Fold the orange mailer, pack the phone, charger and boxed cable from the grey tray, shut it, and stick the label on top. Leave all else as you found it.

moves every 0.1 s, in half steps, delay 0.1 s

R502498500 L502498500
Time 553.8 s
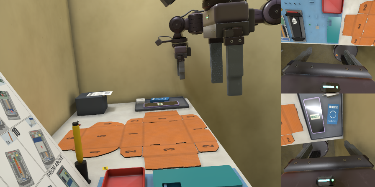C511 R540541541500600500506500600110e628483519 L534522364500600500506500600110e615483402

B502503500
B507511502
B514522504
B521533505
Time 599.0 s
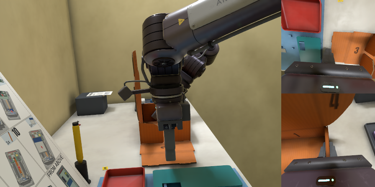C511 R506565479434576501503501600009e580457523 L511564390500600500502500600000e565478334

hold
hold
hold
L498514498
R500504502 L497530496500502500500
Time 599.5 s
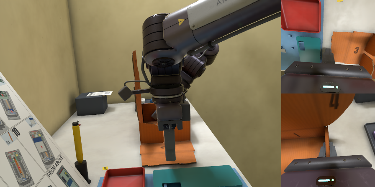C511 R506565479434576502503501600009e580457523 L511564390500600500502500600000e565478334

L498526498
R500504500 L500514502
L501504510500500500500
L502500514
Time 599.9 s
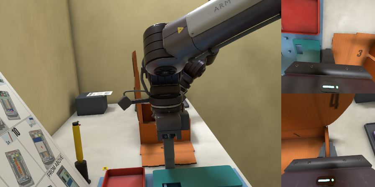C511 R506565479435576502503500600009e580457523 L510569390500600500503500600000e564477335

L503490512
L503478512
L502470514
L502468518
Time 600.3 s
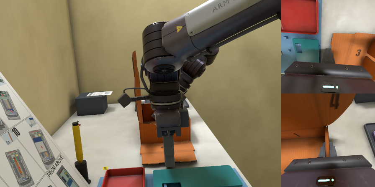C511 R506565479435576502503500600009e580457523 L511567391500600499503501600000e564478336

L503468523508500499500
L503468527516500500500e504500498
L505474529522500499500
L502478531526500499500
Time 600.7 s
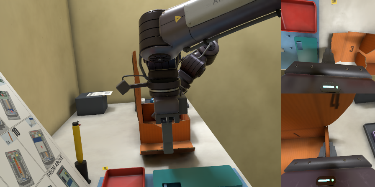C511 R506565480435576502503500600009e580457523 L511561394500600504503496600000e565478336

L504482535530500500500
L504488537534500498500
L503494539532500498500
L503498539528500499500
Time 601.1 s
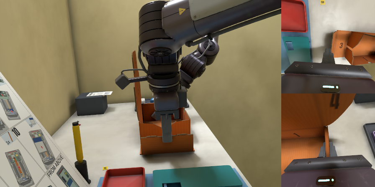C511 R506565480435576502503500600009e580457523 L511557400501597525503475597000e568478334

L503516527518500500500
L503534512508500501500
L503540504502500500500
L502534502496500500500
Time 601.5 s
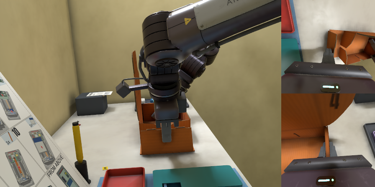C511 R506565480435576502503500600009e580457523 L511560406501592538503462592000e570479335

L502506502486500500500
L503478508478500501500
L504462515470500500500
L504458521466500502500
